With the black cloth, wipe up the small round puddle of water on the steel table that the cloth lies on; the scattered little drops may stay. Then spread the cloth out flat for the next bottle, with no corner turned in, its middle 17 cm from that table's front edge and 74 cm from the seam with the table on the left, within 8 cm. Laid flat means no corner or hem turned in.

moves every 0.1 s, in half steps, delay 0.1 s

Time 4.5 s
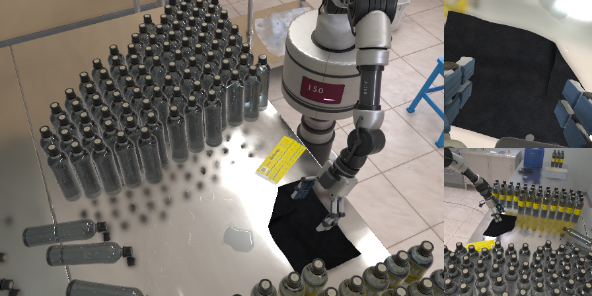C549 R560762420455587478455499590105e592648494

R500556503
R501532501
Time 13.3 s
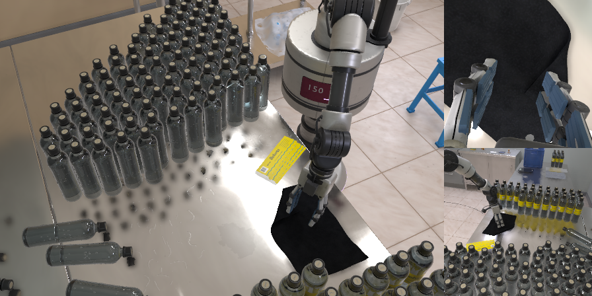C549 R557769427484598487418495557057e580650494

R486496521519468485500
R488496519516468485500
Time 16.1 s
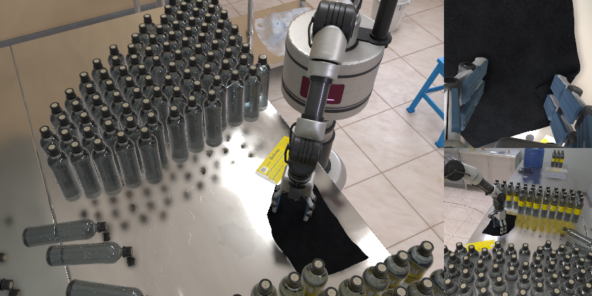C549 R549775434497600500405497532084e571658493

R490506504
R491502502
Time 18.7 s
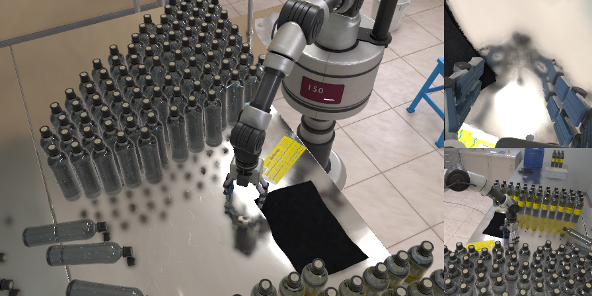C549 R516776445500600500405500532087e551663501

hold
hold
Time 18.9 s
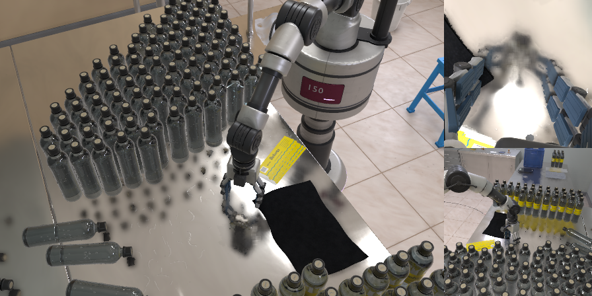C549 R514776446500600500405500532087e550663502

hold
R501478501501500501506
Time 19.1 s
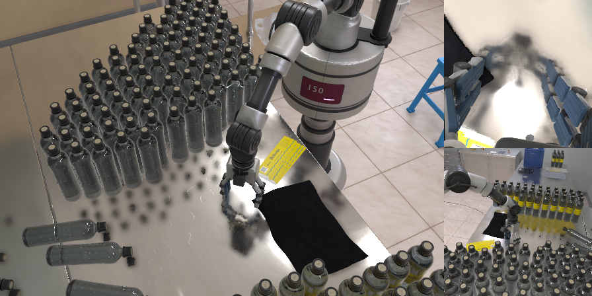C549 R514776446500600500405500532087e550664502

R506454503501500501513
R520426501
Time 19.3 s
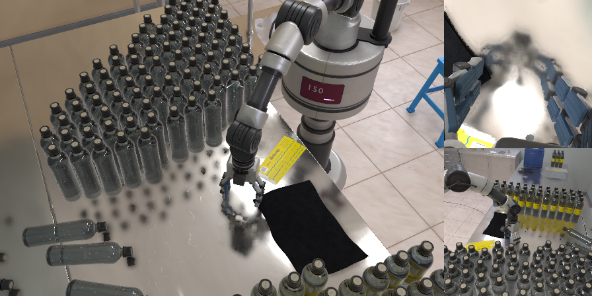C549 R514774446500600500405500532090e550663502

R535414503500500500513
R549406504
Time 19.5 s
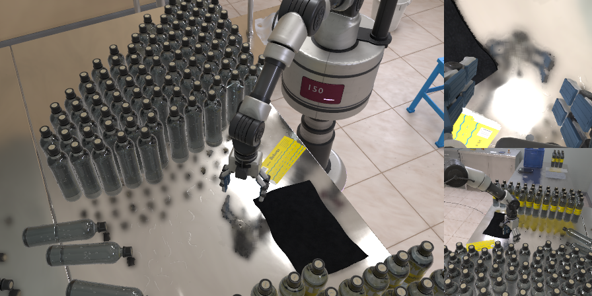C549 R516766446500600500405500532102e552657503

R559406505501500499508
R566406507
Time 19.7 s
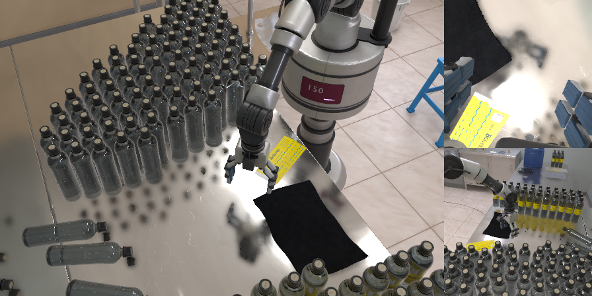C549 R521757447500600500405500532107e555649505

R566408507501500499511
R568406506
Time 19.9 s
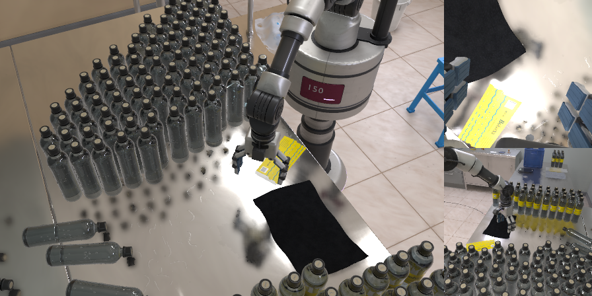C549 R528748447500600500405500532114e560641507

R565408506
R559418505
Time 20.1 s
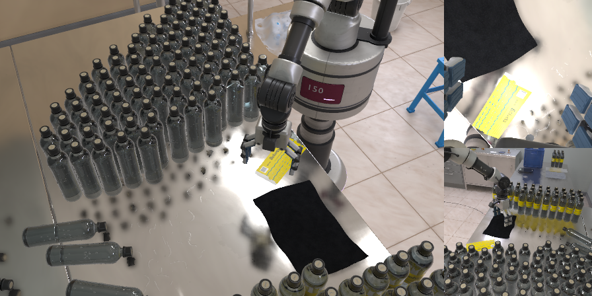C549 R534739448500600500405500532120e564633510

R548436505
R528462504
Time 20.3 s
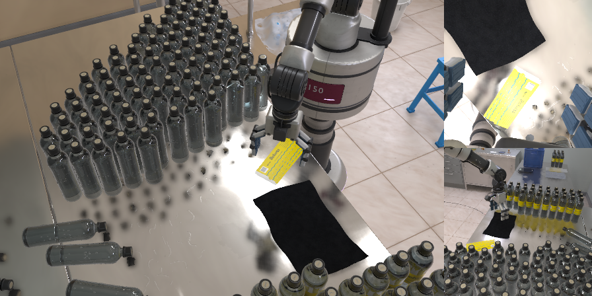C549 R540731448500600500405500532120e569628513

hold
hold
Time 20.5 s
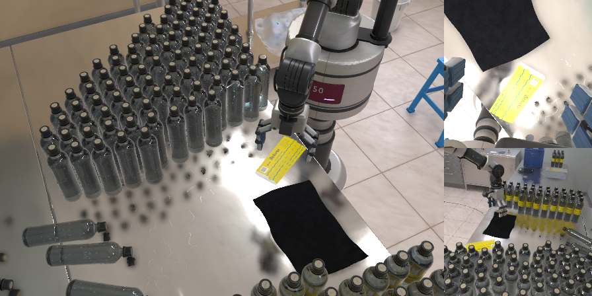C549 R542727449500600500405500532120e571625515

R499500499500500500500
hold
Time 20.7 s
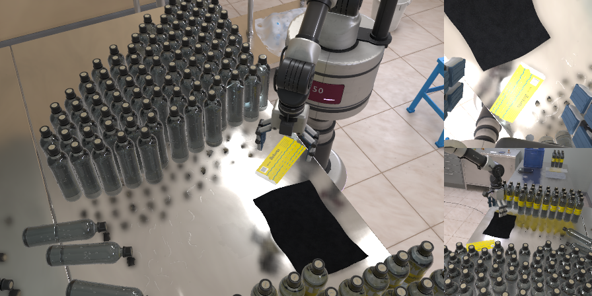C549 R542728449500600500405500532120e571625515

hold
hold
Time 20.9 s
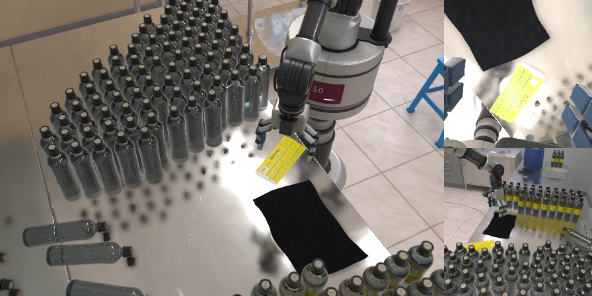C549 R542727449500600500405500532120e571625515

hold
hold
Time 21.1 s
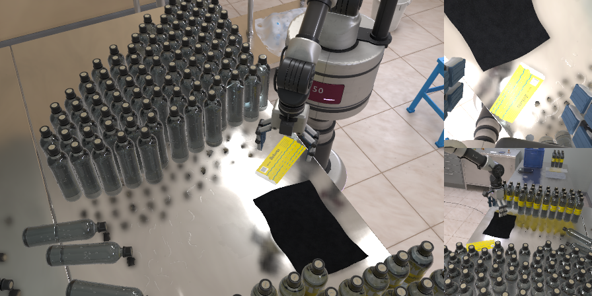C549 R542727449500600500405500532120e571625515

hold
hold
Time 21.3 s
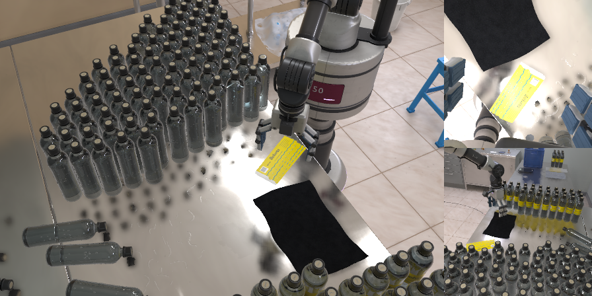C549 R542727449500600500405500532120e571625515

hold
hold
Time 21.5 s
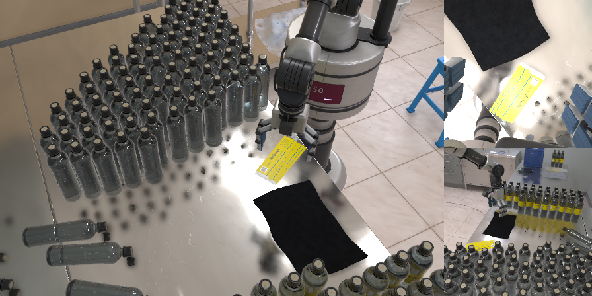C549 R542727449500600500405500532120e571625515

hold
hold
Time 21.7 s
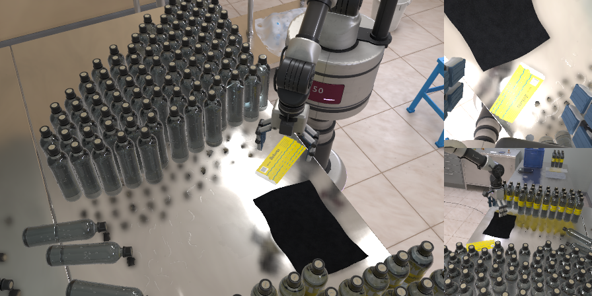C549 R542727449500600500405500532120e571625515

hold
hold
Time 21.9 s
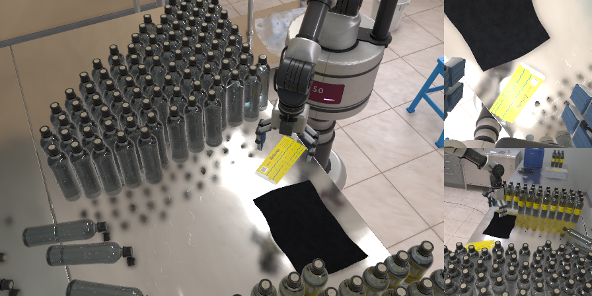C549 R542727449500600500405500532120e571625515

hold
